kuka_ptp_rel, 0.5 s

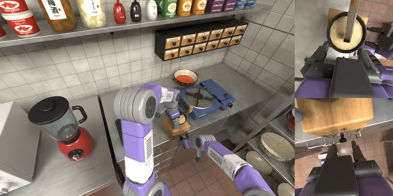R joints -35 70 22 81 -34 27 -16, 360 341 43, 2 50 -87, 100 -5 0, 48. L joints 26 3 -14 115 -11 43 -38, 321 446 147, 17 -1 -99, -5 -100 0, 94. Torso joints 210. Camera 3 75 802, 28 65 -71, 92 -39 0

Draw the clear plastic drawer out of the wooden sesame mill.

R: PTP_REL {A1 -1.34, A2 3.43, A3 0.12, A4 -4.74, A5 0.16, A6 1.25, A7 -0.40}
L: PTP_REL {A1 0.72, A2 3.60, A3 -0.35, A4 0.49, A5 1.02, A6 -4.09, A7 -0.92}
